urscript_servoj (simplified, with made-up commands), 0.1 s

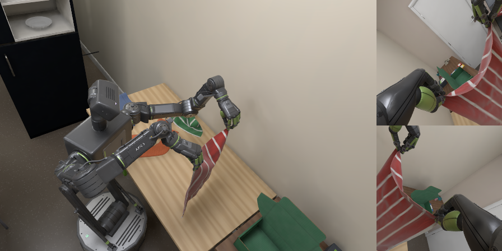R joints 136 17 -96 92 84 -71 55, 497 31 1344, 35 -5 -93, 87 39 30, 0, tips 16 48 123, 23 55 127, 4 49 124, -13 47 121, -28 49 110. L joints 88 43 -22 84 69 -100 -9, 544 309 1347, 35 -4 -94, -78 54 -31, 0, tips 15 -36 123, 21 -47 124, 4 -44 124, -12 -47 122, -27 -49 110. Torso joints 470. Base. Camera 654 -586 2217, -23 66 -72, 88 46 14
right: servoj([2.3814, 0.2944, -1.6675, 1.6076, 1.4692, -1.2468, 0.9589])
right: rq_move(255)
right: set_thumb([0.016, 0.048, 0.123])
right: set_index([0.023, 0.055, 0.127])
right: set_middle([0.004, 0.049, 0.124])
right: set_ring([-0.013, 0.047, 0.121])
right: set_little([-0.028, 0.049, 0.110])
left: servoj([1.5345, 0.7433, -0.3819, 1.4664, 1.2102, -1.7398, -0.1619])
left: rq_move(255)
left: set_thumb([0.015, -0.036, 0.123])
left: set_index([0.021, -0.047, 0.124])
left: set_middle([0.004, -0.044, 0.124])
left: set_ring([-0.012, -0.047, 0.122])
left: set_little([-0.027, -0.049, 0.110])
set_torso([0.470])
set_base([0.000, 0.000, 0.0000])

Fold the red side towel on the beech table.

right: servoj([2.4009, 0.2700, -1.6609, 1.6648, 1.4763, -1.2981, 1.0652])
right: set_thumb([0.020, 0.082, 0.102])
right: set_index([0.018, 0.028, 0.114])
right: set_middle([0.005, 0.040, 0.119])
left: servoj([1.4959, 0.7698, -0.3565, 1.4840, 1.2432, -1.7478, -0.1581])
left: set_thumb([0.017, -0.049, 0.118])
left: set_index([0.020, -0.038, 0.121])
left: set_middle([0.004, -0.041, 0.123])
left: set_little([-0.028, -0.050, 0.110])
set_base([0.000, 0.000, -0.0002])
